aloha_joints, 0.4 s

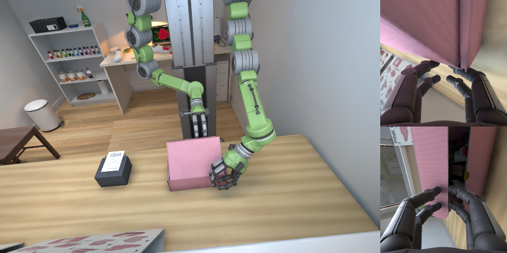R joints -54 -30 20 95 -47 -64 -83, 439 -18 140, 91 1 -41, -41 0 -91, 12, tips 18 -12 145, 18 17 148, -18 17 148, -18 -12 144. L joints -3 25 25 23 63 -75 -88, 632 21 74, 20 -61 -77, 17 79 -58, 14, tips 19 14 147, 18 -16 147, -18 -14 147, -18 14 146. Torso joints 779. Base. Camera 1017 -51 683, -77 -1 -64, 6 99 -9
[-0.048, 0.429, 0.445, 0.398, 1.096, -1.312, -1.541, 0.11, 0.019, 0.014, 0.147, 0.018, -0.016, 0.147, -0.018, -0.014, 0.147, -0.018, 0.014, 0.146, -0.942, -0.531, 0.351, 1.653, -0.819, -1.117, -1.449, 0.10, 0.018, -0.012, 0.145, 0.018, 0.017, 0.148, -0.018, 0.017, 0.148, -0.018, -0.012, 0.144, 0.779, 0.000, 0.000, 0.000]

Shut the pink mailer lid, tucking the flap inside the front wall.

[-0.050, 0.419, 0.451, 0.401, 1.094, -1.315, -1.539, 0.12, 0.018, 0.014, 0.146, 0.018, -0.017, 0.147, -0.018, -0.014, 0.146, -0.018, 0.014, 0.146, -0.871, -0.538, 0.421, 1.658, -0.554, -1.154, -1.663, 0.11, 0.018, -0.015, 0.147, 0.018, 0.014, 0.146, -0.018, 0.014, 0.146, -0.018, -0.017, 0.147, 0.779, 0.000, 0.000, 0.000]
